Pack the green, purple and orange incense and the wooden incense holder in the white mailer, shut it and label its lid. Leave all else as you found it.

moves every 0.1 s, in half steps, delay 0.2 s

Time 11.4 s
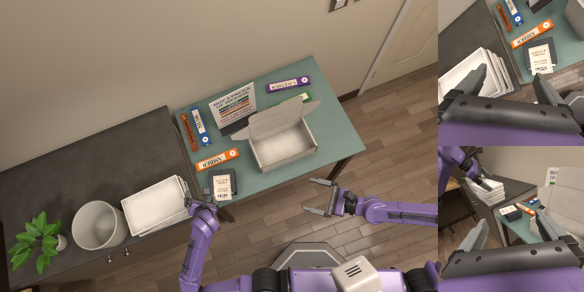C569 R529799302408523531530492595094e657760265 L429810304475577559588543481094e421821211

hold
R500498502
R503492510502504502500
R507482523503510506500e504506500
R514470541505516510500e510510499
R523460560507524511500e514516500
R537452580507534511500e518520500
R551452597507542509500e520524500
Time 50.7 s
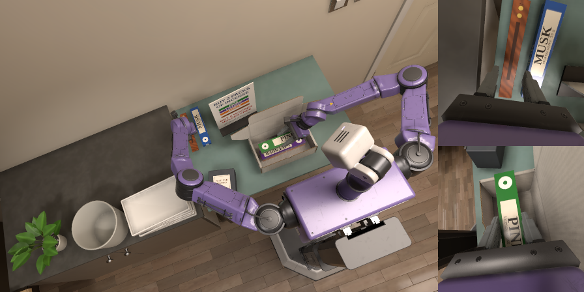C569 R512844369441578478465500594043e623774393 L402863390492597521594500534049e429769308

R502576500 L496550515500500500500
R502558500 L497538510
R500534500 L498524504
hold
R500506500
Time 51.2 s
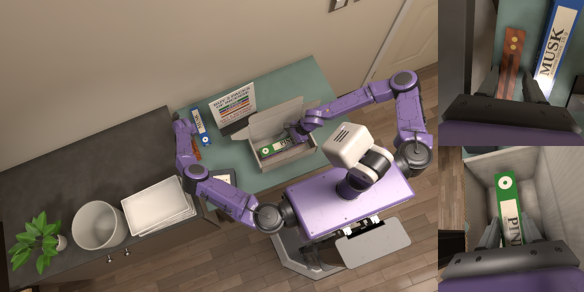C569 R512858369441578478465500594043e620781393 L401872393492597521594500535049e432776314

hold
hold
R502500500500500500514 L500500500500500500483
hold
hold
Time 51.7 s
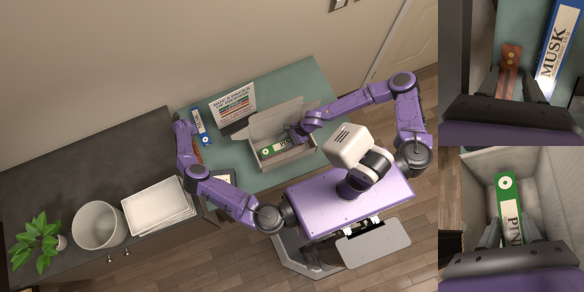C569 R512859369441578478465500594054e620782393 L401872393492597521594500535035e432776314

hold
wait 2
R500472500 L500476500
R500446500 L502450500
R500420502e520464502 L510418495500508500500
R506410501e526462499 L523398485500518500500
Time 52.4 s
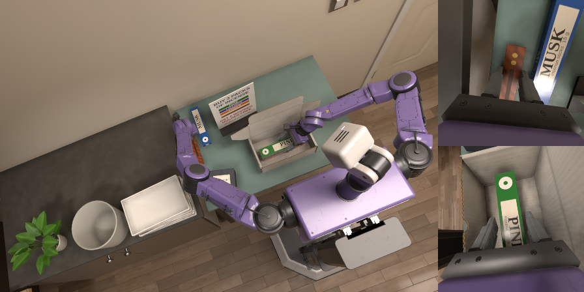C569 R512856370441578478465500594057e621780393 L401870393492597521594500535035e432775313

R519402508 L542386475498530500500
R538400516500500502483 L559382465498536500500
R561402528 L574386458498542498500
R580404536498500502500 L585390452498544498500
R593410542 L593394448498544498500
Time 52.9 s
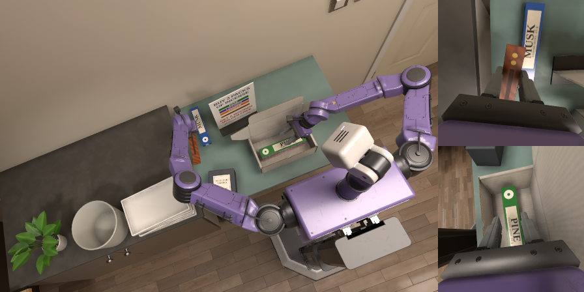C569 R517837372440577478466500594040e630771392 L409848388495597523599501517035e427760301

R600414546498498502500 L597400445500544500500
R600418551498498502500 L598406443500542500500
R599422556498498504500 L600410441498542498500
R598428566 L604414438498540498500
R595438576498500502500 L606420436498540498500
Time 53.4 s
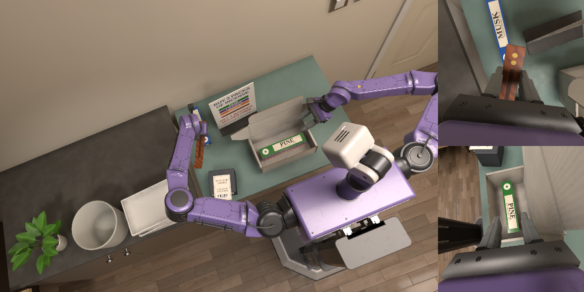C569 R536820381439576478465500594040e652766381 L428828378502597523599501488035e424753284

R588454587498500502500 L611428434498538500500
R580476590498500502500 L614434435498538500500
R566502585 L622446436498538500500
R549526577 L626458442498538498500
R529552561 L634474453498538498500
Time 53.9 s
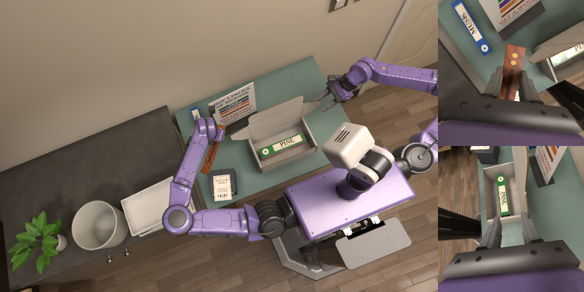C569 R553811398438575477465500594040e662766372 L450814365507597522593501462035e424752273

R513566545500500500500 L639490465498538498500
R503554528 L643508480498540498500
L644522494498540498500
R501512506 L642534509500540498500
L641544519500540498500
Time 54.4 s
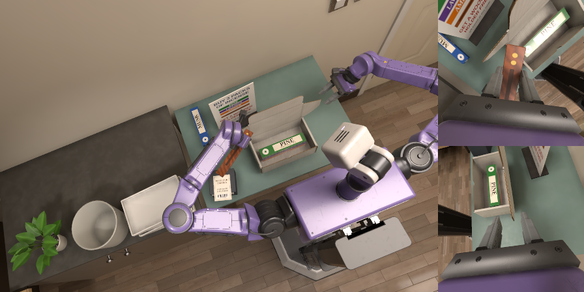C569 R557821406438574477465500594040e660768374 L477812359513598518580501439035e426746279

R500502500 L636552529500540498500
L633558536500540498500
L629564540500538498500
L625568543502538498500
L620576545502538498500
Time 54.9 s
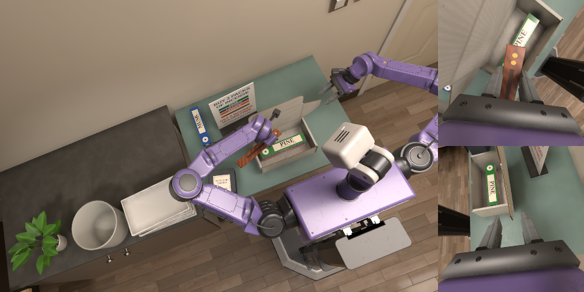C569 R557822407438575477465500594040e660768374 L503822365516598513560500420035e435740306

L612582546502538498500
L593592540500534498500
L572592532500530498500
L544570519
L523540510502512498500
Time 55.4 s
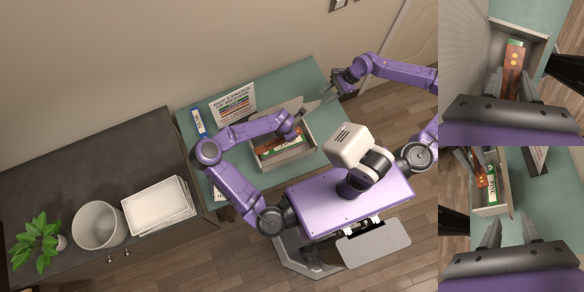C569 R557822407438575477465500594040e660768374 L524838373519598508539500408035e449747329

hold
hold
L502500500500500500500
hold
L502512500
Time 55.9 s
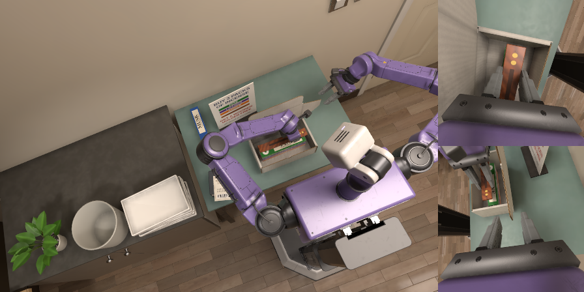C569 R557822407438575477465500594040e660768374 L526843374521597508535500406035e452750332

L502536498
L500556498
L500562496
L500554498
L500544498
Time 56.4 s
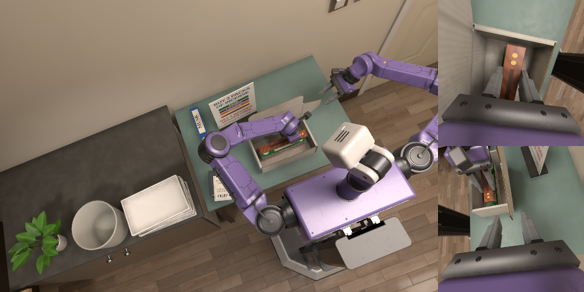C569 R557822407438575477465500594040e660768374 L527850374521598508535500406035e453754334

L500532500
hold
L500508500500500500514
hold
hold
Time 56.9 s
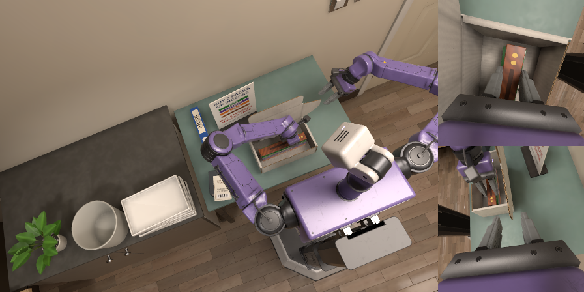C569 R557822407438575477465500594040e660768374 L527857374521598508535500406043e454757336

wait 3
L500470500
L498442500500500498500
L486414498502500496500
L469402491503500492492
L444398484505500487500
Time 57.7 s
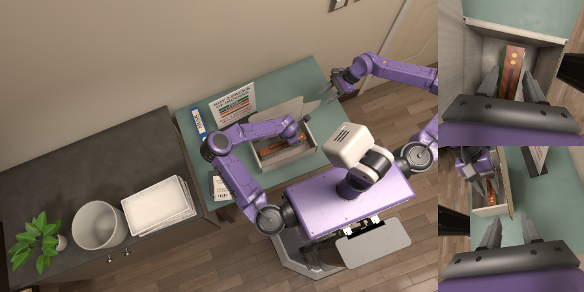C569 R557822407438575477465500594040e660768374 L527852374521597508535500406049e452754334

L421400478506500485500
L404406472508500481500
L394412465508500479500
L389420462510500477500
L385424462510500477500
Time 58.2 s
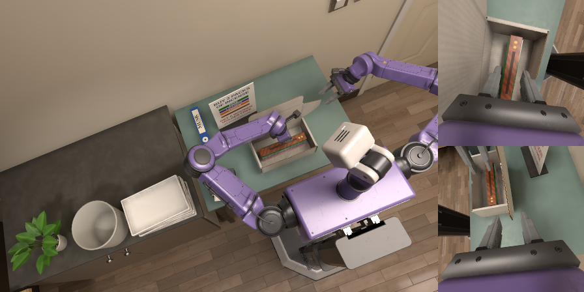C569 R557822407437575477465500594040e660768374 L514832371530595512535501406041e435748312

L383430464510500477500
L378436469508500477500
L375444477507500475500
L368452490507500475500
L365466503507500475500
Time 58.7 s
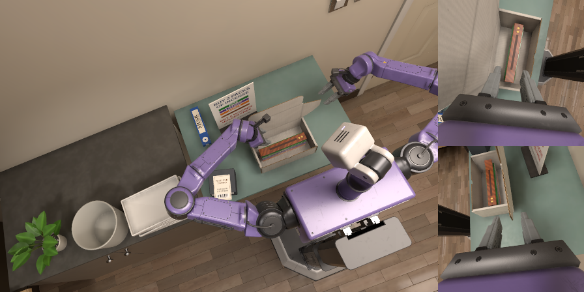C569 R557822407437575477465500594040e660768374 L490817364545588519535502407041e423756280

R500500500 L365482513506502477500
L378504521504502481500
L396526527502502484500
L425550530503500488500
L451566527503500490500
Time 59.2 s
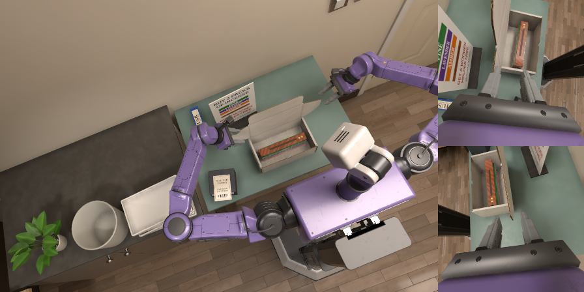C569 R557822406438575477465500594040e660768374 L465812365558578522535501406041e423762270

L474554519
L489532509
hold
L500504500500500500500
L500500500
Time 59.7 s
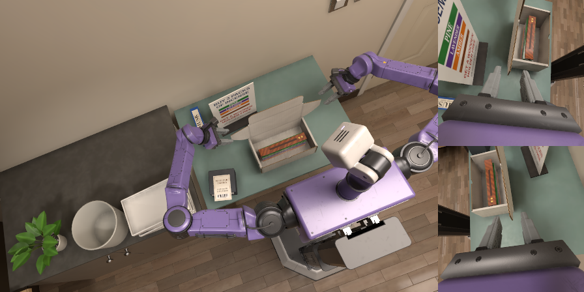C569 R557822407438575477465500594040e660768374 L456821369563574523535500406041e422763274

hold
hold
hold
R498500502 L500500502 B499500500
R499500506 L499500506 B497500500
